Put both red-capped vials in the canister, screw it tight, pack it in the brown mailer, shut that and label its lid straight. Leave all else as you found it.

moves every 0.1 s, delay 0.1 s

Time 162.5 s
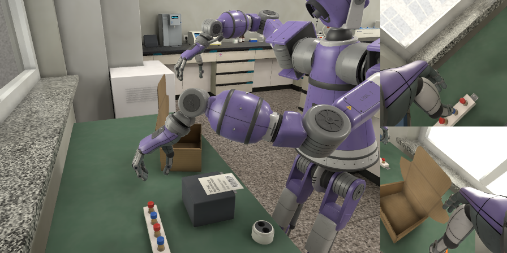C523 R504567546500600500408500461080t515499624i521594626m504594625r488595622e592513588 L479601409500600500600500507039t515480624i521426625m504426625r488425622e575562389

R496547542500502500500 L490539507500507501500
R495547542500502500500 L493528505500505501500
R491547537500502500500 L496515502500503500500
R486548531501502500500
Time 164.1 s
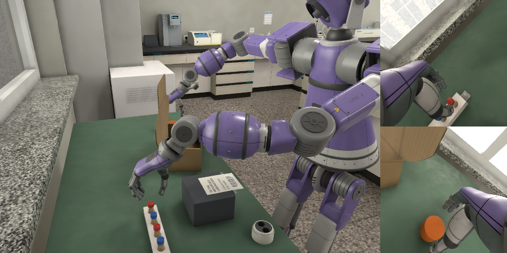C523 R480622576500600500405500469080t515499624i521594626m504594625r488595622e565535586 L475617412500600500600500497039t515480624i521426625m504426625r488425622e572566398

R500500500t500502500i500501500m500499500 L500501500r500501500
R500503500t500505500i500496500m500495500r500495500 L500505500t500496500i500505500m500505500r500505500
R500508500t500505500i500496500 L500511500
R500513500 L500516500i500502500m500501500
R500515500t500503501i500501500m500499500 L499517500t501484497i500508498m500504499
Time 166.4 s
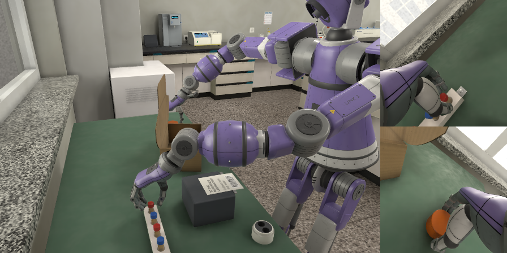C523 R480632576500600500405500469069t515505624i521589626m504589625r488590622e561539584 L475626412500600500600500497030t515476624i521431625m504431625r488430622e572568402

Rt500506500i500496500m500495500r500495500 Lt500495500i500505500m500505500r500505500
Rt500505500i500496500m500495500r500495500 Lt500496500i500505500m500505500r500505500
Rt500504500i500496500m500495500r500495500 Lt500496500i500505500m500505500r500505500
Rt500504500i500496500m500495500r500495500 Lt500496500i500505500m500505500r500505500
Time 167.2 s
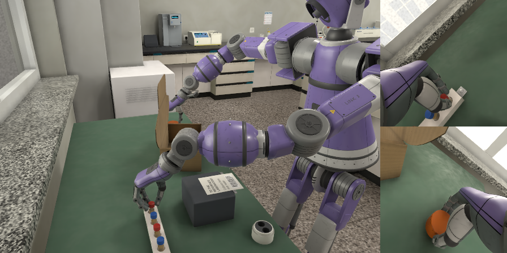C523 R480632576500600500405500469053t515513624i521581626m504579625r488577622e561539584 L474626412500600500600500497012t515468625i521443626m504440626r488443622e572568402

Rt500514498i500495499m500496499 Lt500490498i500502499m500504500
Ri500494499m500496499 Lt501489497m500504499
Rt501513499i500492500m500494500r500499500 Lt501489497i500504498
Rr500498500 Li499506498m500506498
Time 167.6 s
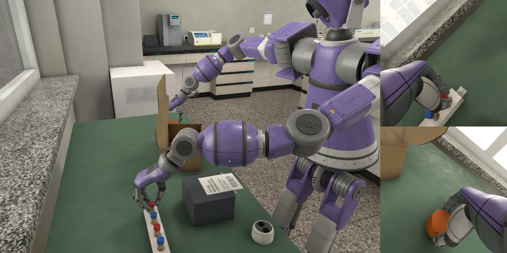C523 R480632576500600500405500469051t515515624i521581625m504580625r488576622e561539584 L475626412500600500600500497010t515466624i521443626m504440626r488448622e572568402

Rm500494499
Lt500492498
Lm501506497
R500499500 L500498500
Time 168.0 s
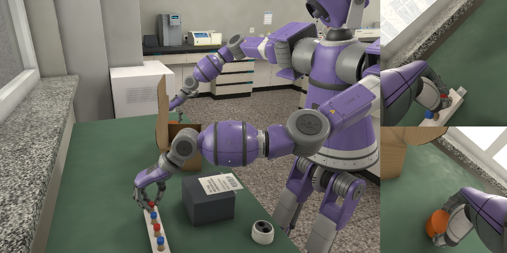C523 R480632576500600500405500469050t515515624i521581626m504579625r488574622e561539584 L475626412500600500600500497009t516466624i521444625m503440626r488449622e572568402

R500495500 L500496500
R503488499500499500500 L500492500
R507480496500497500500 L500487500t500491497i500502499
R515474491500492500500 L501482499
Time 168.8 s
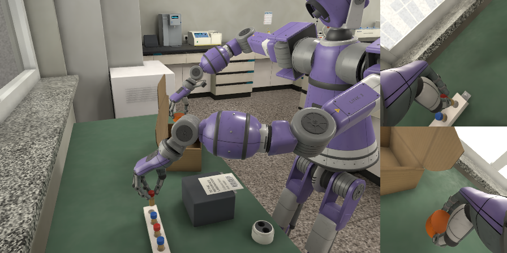C523 R491617570500600501412500452050t516515624i521581626m504579625r488574622e574531589 L476615411500600500600500497008t516466624i521445625m504441626r488449622e573566396

R533471461499476499500 L539470484501505500500t499491497i500504498m500506497e530500456
R521478453500476499500 L548481482501506499500t499489497m500507497e538504455
R510483445500476500500 L554490481501506499500t499488496i500505498
R502487440499476499500 L557497481500507499500i500504499m501507497
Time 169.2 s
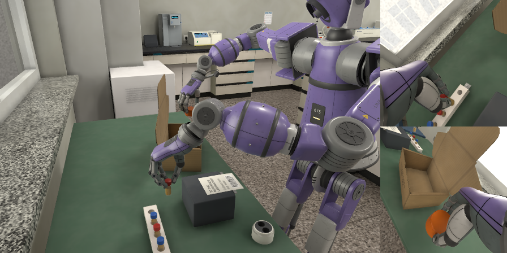C523 R504605554499600501433500426050t516515624i521581626m504579625r488574622e584527591 L491602405499600500600501490007t516466624i521446624m503441625r488449622e585566379

R499488439499477499500 L558500481500507499500
R498489439499478500500 L558503482501506499500m501508497
R498489438499477500500 L559506483501506499500
R499490439500477500500 L557513485501507499500
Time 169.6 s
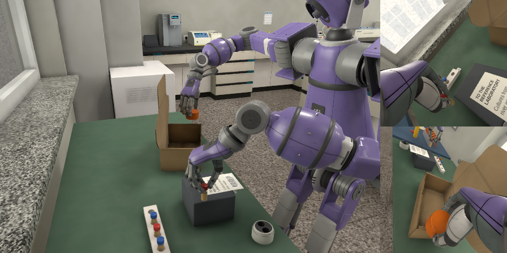C523 R505600528500600500462500408050t516515624i521581626m504579625r488574622e572531588 L515602397499600499598501481007t516465624i521446625m504440626r488449622e607569364

R502492439500478500500 L555520487500507499500
R506496439500478500500 L552525488500506499500
R510500439499477500500 L549527490501506499500
R514503441499478500500e459515467 L541524492501505499500
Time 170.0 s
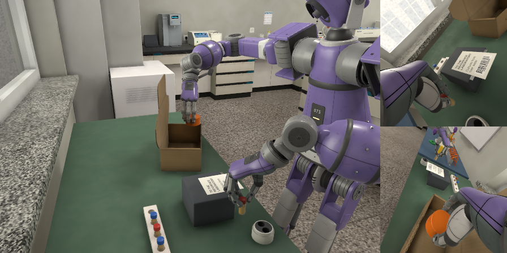C523 R506597502500600500494500400050t516515624i521581626m504579625r488574622e554538580 L538609391499600499596500472007t516465624i521446625m504440626r488449622e630568356

R515505446500480500500e463511466 L528517495500503500500
R513505454500482500500 L517510497500502500500t499489497i499503499m501509496
R510505467500487500500 L507505499
R506502481499493500500
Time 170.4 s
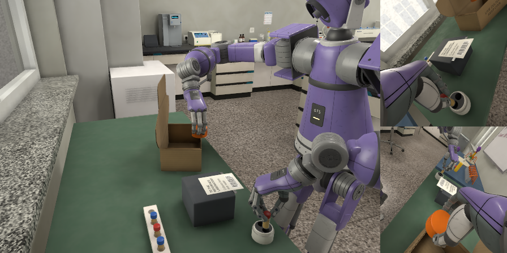C523 R511598479500600500525500403050t516515624i521581626m504579625r488574622e538544566 L552617389499600500594500467007t516465624i521446625m504440626r488449622e644565355

hold
hold
R500500501500500500500
R500500500
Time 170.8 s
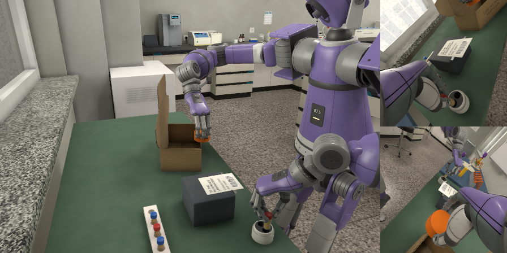C523 R513599474500600500531500405050t516515624i521581626m504579625r488574622e535545562 L552617389500600500594500467007t516465624i521446625m504440626r488449622e644564355

hold
Rt500513498i499493499m501495499
hold
R499500500 Lm500510495
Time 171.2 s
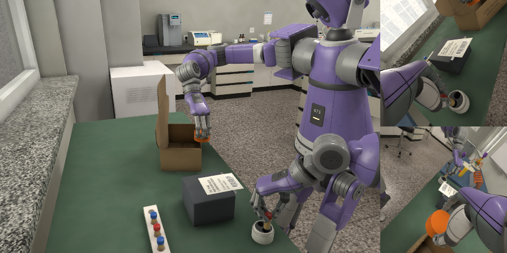C523 R513599474500600500531500405050t515515624i521580626m504579625r488574622e535545562 L552617389500600500594500467007t516465624i521446625m504440626r488449622e644564355

hold
hold
hold
L499502500
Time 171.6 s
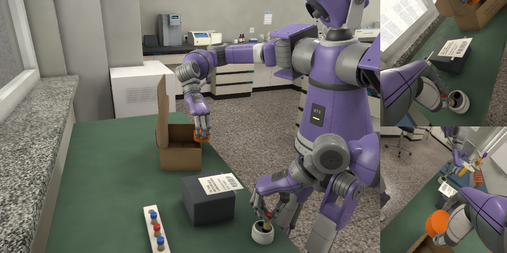C523 R513599474500600500531500405050t515515624i521581625m504579625r488574622e534545562 L552617389500600500594500467007t516465624i521446625m504441625r488449622e644564355

L499504500
L499506500
L499506500
L500508500
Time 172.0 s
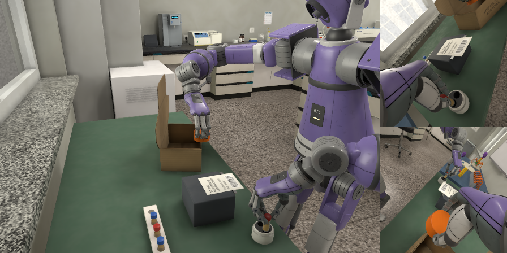C523 R513599474500600500531500405050t515515624i521581625m504579625r488574622e534545562 L551618389500600500594500467007t516465624i521446625m503441625r488449622e644565355

L501510500
L501513500
L500513500
L499512500
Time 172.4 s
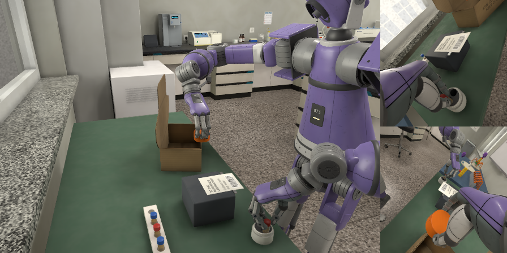C523 R513599474500600500531500405050t515515624i521581625m504579625r488574622e534545562 L552623389500600500594500467007t516465624i521446625m503441625r488449622e644567356

L500509500
L500505500t498489496i500502499
hold
hold
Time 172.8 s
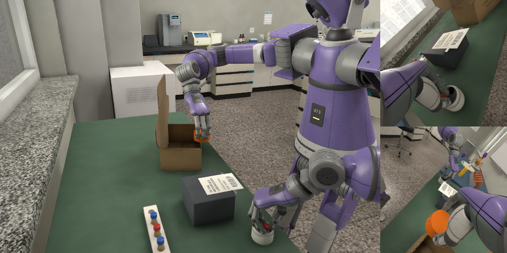C523 R513599474500600500531500405050t515515624i521581625m504579625r488574622e534545562 L551626389500600500594500467007t515465624i521446625m503441625r488449622e644568356

hold
Lt498492498m501507497
Lt499497499i500501500m500502499
Lt500501500i500499500m500499500r500499500
Lt500501500i500498500m500499500r500498500
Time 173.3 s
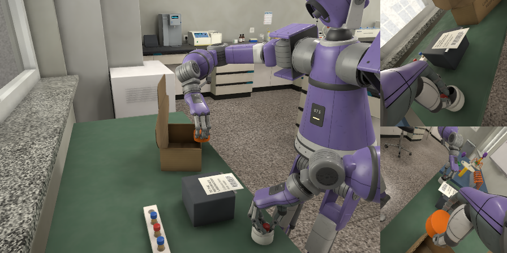C523 R513599474500600500531500405050t515515624i521581625m504579625r488574622e535545562 L552626389500600500594500467008t515466624i521446625m504440626r488449622e644568356

Lt500502500i500498500m500498500r500497500
Lt500502500i500497500m500498500r500497500
Lt500506500i500492501m500495500r500493500
Lt500507500i500489501m500493500r500491499
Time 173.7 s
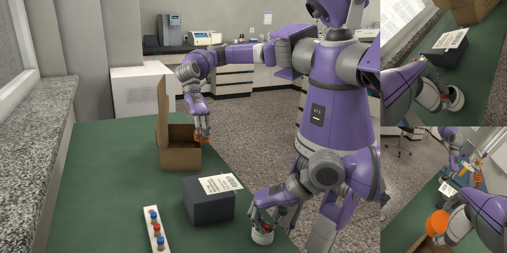C523 R513599474500600500531500405050t515515624i521581625m504579625r488574622e534545562 L552626389500600500594500467012t515468624i521443625m503438626r488446622e644568356

Lm500495499r500487500
Li500495500
hold
Lm501500500
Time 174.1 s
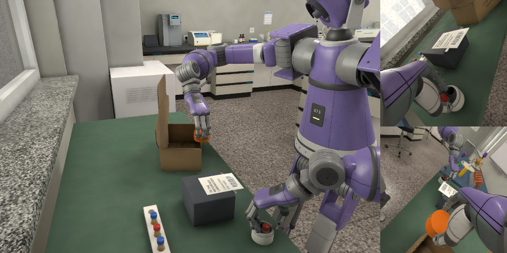C523 R513599474500600500531500405050t515515624i521581625m504579625r488574622e534545562 L552626389500600500594500467027t515474624i521433626m503432625r488433622e644568356

hold
hold
L500496500t500503500i500497500m500497500r500497500
L499492500t500506500i500494500m500494500r500494500
L495485500500499500500e495493497
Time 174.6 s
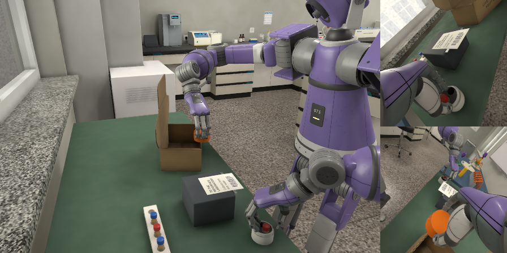C523 R513599474500600500531500405050t515515624i521581625m504579625r488574622e534545562 L552625389500600500594500467031t515476624i521431625m504430625r488430622e644568356

L488479499500498500500
L477474497500497500500t500501500
L466474497500496500500
L455475497500494500500
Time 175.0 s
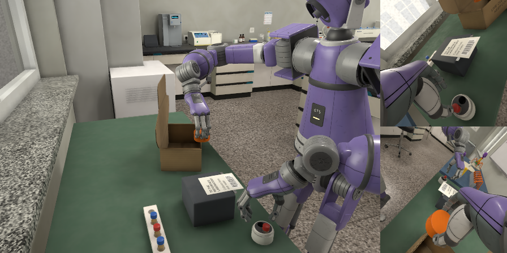C523 R513599474500600500531500405050t515515624i521581625m504579625r488574622e535545562 L545616388500600500595500470040t515481624i521426625m504426625r488426622e639566355

L450481497500493500500
L446488498500493500500
L445494499500494500500
L443498500499494500500
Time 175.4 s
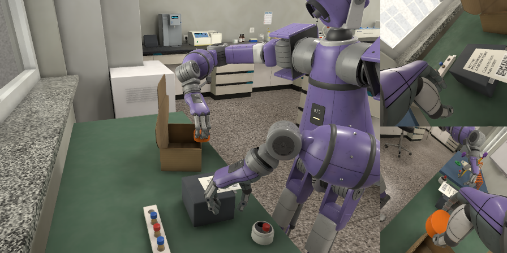C523 R513599474500600500531500405050t515515624i521581625m504579625r488574622e535545562 L523609387500600501598500479040t515481624i521426625m504426625r488425622e620569359

L443501500499493501500
L443506501499493501500
L445510501499493501500
L450514502499494501500
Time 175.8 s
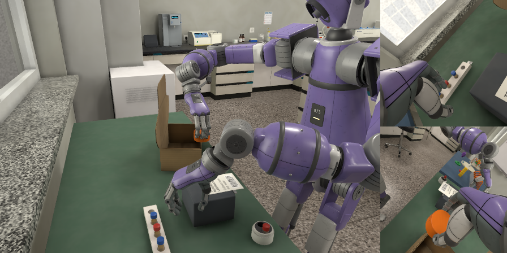C523 R513599474500600500531500405050t515515624i521581625m504579625r488574622e534545562 L499610387501600500599499488040t515481624i521426625m504426625r488425622e598570369

L456517503499494501500
L468516502499495501500
L479512502
L491506500
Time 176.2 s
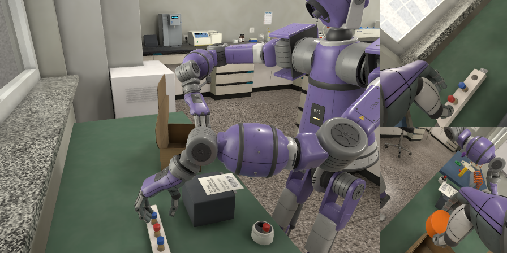C523 R513599474500600500531500405050t515515624i521581625m504579625r488574622e535545562 L483616389501600500600499496040t515481624i521426625m504426625r488425622e582567384

L497503499
hold
hold
L500506500t500497500i500503500m500502500r500503500
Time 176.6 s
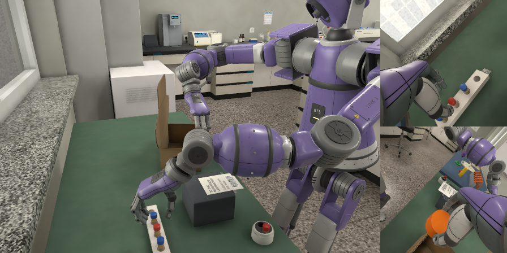C523 R513599474500600500531500405050t515515624i521581625m504579625r488574622e535545562 L481617389500600500600500496040t515481624i521426625m504426625r488425622e579566386

L500512500t500495500i500505500m500504500r500505500
L500517500i500504500m500504500
L500517500t500498500i500501500m499500500
L500515500t500494499i500503499m500501500
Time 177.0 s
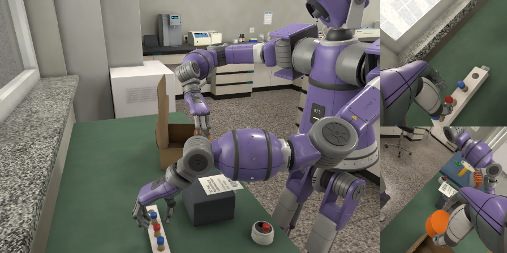C523 R513599474500600500531500405050t515515624i521581625m504579625r488574622e535545562 L481622388500600500600500496031t515476624i521431625m504429625r488430622e579568388

L500511500t500499500i500501500m500500501
L500506500t500495499i500504499m500502500
Lt500502500i500499500
Lt500502501
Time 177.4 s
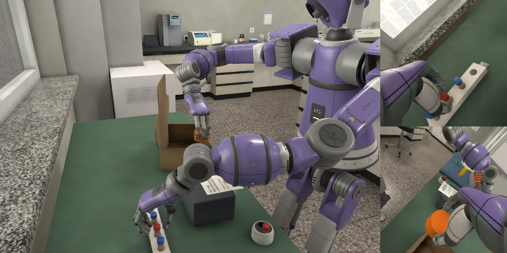C523 R513599474500600500531500405050t515515624i521581625m504579625r488574622e535545562 L481626389500600500600500496026t515473624i521433625m504430625r488430622e579569389

Lt500503501
Lt500499500i500501500m500502500r500503500
Lt500495500i500503500m500504500r500505500
Lm500504500r500505500
Lt500496500i500503500m500504500r500505500
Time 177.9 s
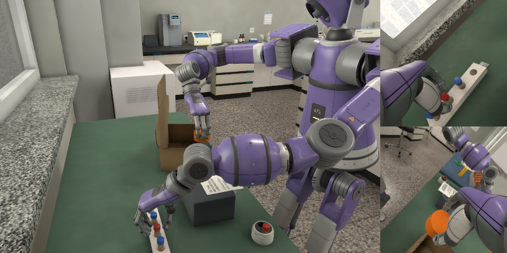C523 R513599474500600500531500405050t515515624i521581625m504579625r488574622e535545562 L481626389500600499600500496024t515472624i521433625m504433625r488434622e579569389

Lt500496500i500503500m500504500r500505500
Lt500496500m500504500r500505500
Lt500496500i500503500m500505500r500505500
Lt500496500i500503500m500505500r500505500
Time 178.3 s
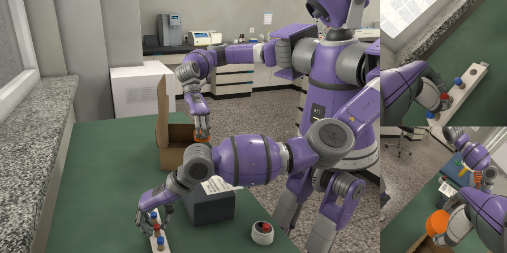C523 R513599474500600500531500405050t515515624i521581625m504579625r488574622e535545562 L481626389500600499600500496015t515467624i521437625m504438625r488440622e579569389

Rt499513498i501493499m500494498 Lt500496500i500503500m500505500r500506500
Lt500501500i500503501m500499500r500506500
Li500504501r500505500
Lt500494498i500501499m500502499r500499500
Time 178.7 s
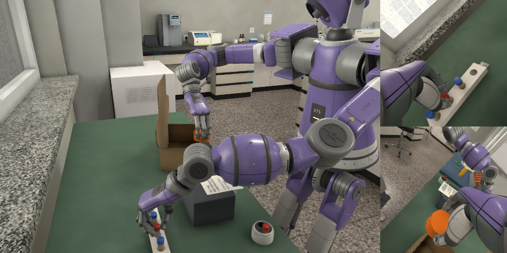C523 R513599474500600500531500405050t514515624i522580625m504579625r488574622e535545562 L481626389500600499600500496013t515467625i521439626m504440626r488447622e579569389

Lt501487497i500502498m500505499
Rt502514498 Lt501489497i500501498m500504499
Li500503499
Li499505498m501505498
